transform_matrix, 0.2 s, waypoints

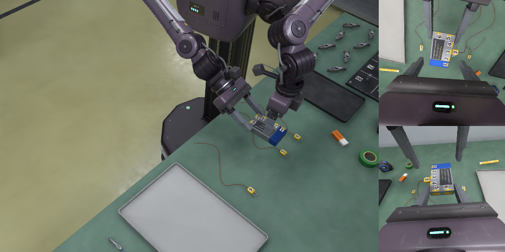R 454 357 168, 10 85 -51, 99 -12 0, 60. L 456 419 210, 3 -4 -100, -100 4 -3, 92. Camera 1217 590 1059, -55 -33 -77, -53 85 2
right matrix: 0.060 0.993 0.104 0.454 0.508 -0.120 0.853 0.357 0.859 0.002 -0.512 0.168; gripper: 0.060
left matrix: -0.045 -0.999 0.030 0.456 -0.998 0.043 -0.043 0.419 0.042 -0.032 -0.999 0.210; gripper: 0.092

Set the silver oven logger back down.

right matrix: 0.059 0.993 0.104 0.454 0.504 -0.120 0.855 0.357 0.861 0.002 -0.508 0.168; gripper: 0.039
left matrix: -0.114 -0.993 0.012 0.459 -0.993 0.113 -0.022 0.420 0.021 -0.014 -1.000 0.210
